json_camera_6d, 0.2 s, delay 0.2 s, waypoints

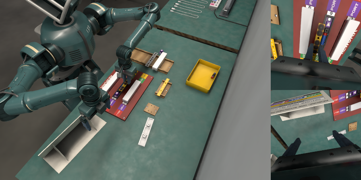R -149 107 786, 1 61 79, 56 -66 50, 110. L -48 -52 1110, 4 62 78, -87 -37 34, 17. Base. Camera 1682, -1 -61 -79
{"right": {"position": [-0.149, 0.107, 0.786], "rotation": [-0.826, -0.442, 0.350, 0.564, -0.659, 0.498], "gripper": 0.110}, "left": {"position": [-0.048, -0.052, 1.110], "rotation": [-0.497, 0.689, -0.527, -0.867, -0.367, 0.338], "gripper": 0.017}, "base": [0.000, 0.000, 0.000]}

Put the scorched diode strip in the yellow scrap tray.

{"right": {"position": [-0.149, 0.106, 0.787], "rotation": [-0.826, -0.442, 0.350, 0.564, -0.659, 0.499], "gripper": 0.110}, "left": {"position": [0.052, -0.074, 1.113], "rotation": [-0.501, 0.688, -0.525, -0.862, -0.338, 0.379], "gripper": 0.013}, "base": [0.000, 0.000, 0.000]}
